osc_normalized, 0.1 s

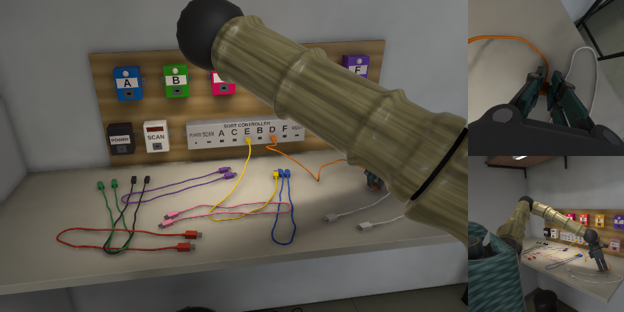R 35 -821 34, -22 -27 -94, -77 64 0, 16. Base. Camera 386 39 527, 6 -89 -44, -100 -6 -3

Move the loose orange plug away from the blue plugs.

[-0.001, -0.006, -0.006, 0.000, 0.000, 0.000, 1.00, 0.000, 0.000, 0.000]
